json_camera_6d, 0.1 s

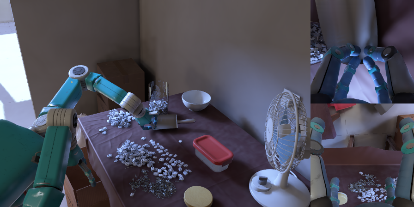R -257 231 960, -1 86 51, 31 -48 82, 126, tips 0 -73 123, 72 0 123, 0 72 123, -72 0 123. L -13 101 1454, 43 48 76, 57 51 -64, 13, tips 0 13 123, 13 0 123, 0 -13 124, -11 0 122. Camera 849, 1 -86 -51
{"right": {"position": [-0.257, 0.231, 0.960], "rotation": [-0.950, -0.166, 0.266, 0.313, -0.482, 0.818], "gripper": 0.126, "thumb": [0.000, -0.073, 0.123], "index": [0.072, 0.000, 0.123], "middle": [0.000, 0.072, 0.123], "ring": [-0.072, 0.000, 0.123]}, "left": {"position": [-0.013, 0.101, 1.454], "rotation": [0.701, -0.711, 0.058, 0.572, 0.511, -0.642], "gripper": 0.013, "thumb": [0.000, 0.013, 0.123], "index": [0.013, 0.000, 0.123], "middle": [0.000, -0.013, 0.124], "ring": [-0.011, 0.000, 0.122]}}

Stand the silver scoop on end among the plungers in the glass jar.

{"right": {"position": [-0.257, 0.231, 0.960], "rotation": [-0.950, -0.166, 0.266, 0.313, -0.482, 0.818], "gripper": 0.126, "thumb": [0.000, -0.073, 0.123], "index": [0.072, 0.000, 0.123], "middle": [0.000, 0.072, 0.123], "ring": [-0.072, 0.000, 0.123]}, "left": {"position": [-0.018, 0.103, 1.456], "rotation": [0.705, -0.706, 0.065, 0.573, 0.514, -0.638], "gripper": 0.013, "thumb": [0.000, 0.013, 0.124], "index": [0.013, 0.000, 0.123], "middle": [0.000, -0.014, 0.123], "ring": [-0.024, 0.000, 0.127]}}
